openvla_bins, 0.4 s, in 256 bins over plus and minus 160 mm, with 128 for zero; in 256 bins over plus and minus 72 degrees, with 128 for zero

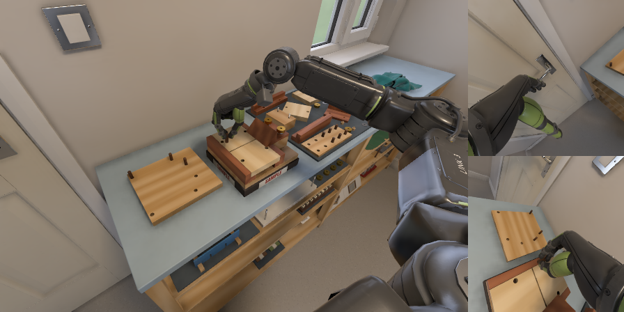R -17 -62 582, -6 71 70, -97 -20 12, 2, tips 16 38 124, 24 54 125, 6 56 125, -10 41 61, -22 40 55. L -498 20 265, 0 73 69, 45 61 -65, 96, tips 15 12 123, 21 -106 124, 4 -106 125, -13 -107 122, -28 -104 102. Base. Camera 515, 0 -73 -69

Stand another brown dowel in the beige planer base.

73 173 146 128 123 123 1 128 128 128 128 128 128 128 128 128 128 128 128 128 128 128 128 128 128 128 128 128 255 128 128 128 128 128 128 128 128 128 128 128 128 128 128 128 128 128 128
